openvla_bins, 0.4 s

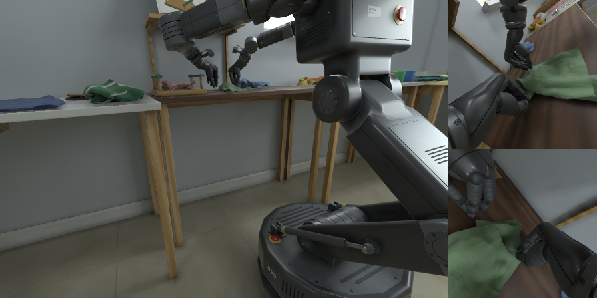R 61 -368 1207, 4 95 31, -70 -20 68, 0, tips 14 35 125, 17 49 125, 4 49 126, -13 47 121, -27 49 109. L -50 -342 1120, 18 83 52, -55 53 -65, 0, tips 15 -41 124, 21 -51 126, 4 -51 125, -12 -51 122, -28 -53 109. Base. Camera 848, -3 -95 -32

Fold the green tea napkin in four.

128 128 128 128 128 128 0 128 130 128 128 128 128 128 127 128 128 128 128 128 128 128 133 129 132 126 128 128 0 128 128 128 128 128 128 128 128 128 128 128 128 128 128 128 128 128 128
